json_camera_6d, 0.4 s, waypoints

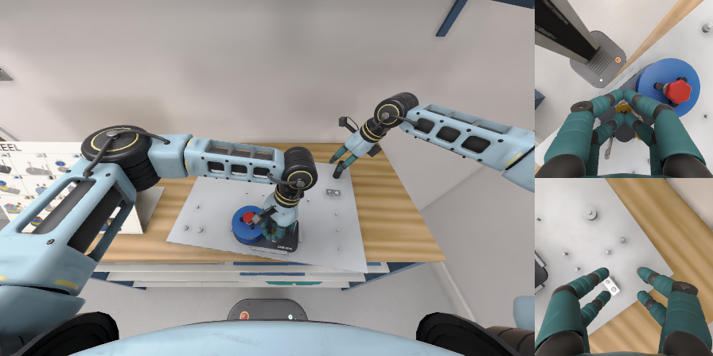R 249 -60 603, -21 43 88, 71 -55 44, 37, tips 19 -27 131, 19 27 131, -19 27 131, -19 -27 131. L 14 144 489, -21 73 65, -64 -60 47, 0, tips 19 5 131, 19 -7 131, -19 -5 131, -19 8 131. Base. Head 0 52. Camera 580, 0 -62 -78
{"right": {"position": [0.249, -0.060, 0.603], "rotation": [-0.673, -0.714, 0.193, 0.710, -0.550, 0.439], "gripper": 0.037, "thumb": [0.019, -0.027, 0.131], "index": [0.019, 0.027, 0.131], "middle": [-0.019, 0.027, 0.131], "ring": [-0.019, -0.027, 0.131]}, "left": {"position": [0.014, 0.144, 0.489], "rotation": [-0.736, 0.319, -0.598, -0.644, -0.601, 0.473], "gripper": 0.000, "thumb": [0.019, 0.005, 0.131], "index": [0.019, -0.007, 0.131], "middle": [-0.019, -0.005, 0.131], "ring": [-0.019, 0.008, 0.131]}, "base": [0.000, 0.000, 0.000], "head": [0.001, 0.899]}

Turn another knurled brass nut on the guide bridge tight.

{"right": {"position": [0.249, -0.060, 0.603], "rotation": [-0.673, -0.714, 0.194, 0.710, -0.550, 0.439], "gripper": 0.037, "thumb": [0.019, -0.027, 0.131], "index": [0.019, 0.027, 0.131], "middle": [-0.019, 0.028, 0.132], "ring": [-0.019, -0.027, 0.131]}, "left": {"position": [0.015, 0.146, 0.489], "rotation": [-0.642, 0.395, -0.656, -0.745, -0.522, 0.415], "gripper": 0.000, "thumb": [0.019, 0.002, 0.129], "index": [0.019, -0.003, 0.128], "middle": [-0.019, 0.000, 0.128], "ring": [-0.019, 0.003, 0.129]}, "base": [0.000, 0.000, 0.000], "head": [0.001, 0.899]}
